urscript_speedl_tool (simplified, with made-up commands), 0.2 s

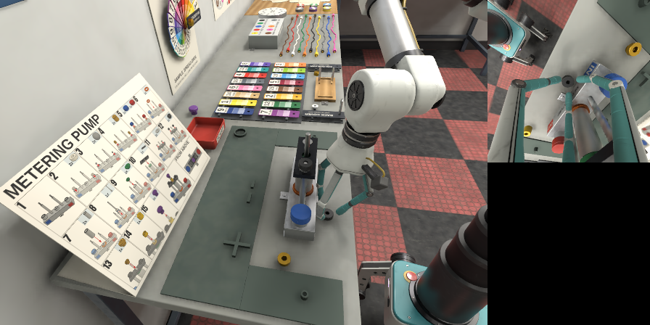R 154 523 417, -13 99 3, -97 -14 19, 37, tips 0 -24 199, 21 13 200, -21 12 199. Base. Camera 550, -5 66 75, 100 7 0

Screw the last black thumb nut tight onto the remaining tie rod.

speedl(in_tool([0.001, -0.003, 0.036, 0.00, 0.00, 0.00]), a=5)
rq_move(202)
set_thumb([0.000, 0.000, 0.000])
set_index([0.000, 0.000, 0.000])
set_middle([0.000, 0.000, 0.000])
set_base([0.000, 0.000, 0.00])
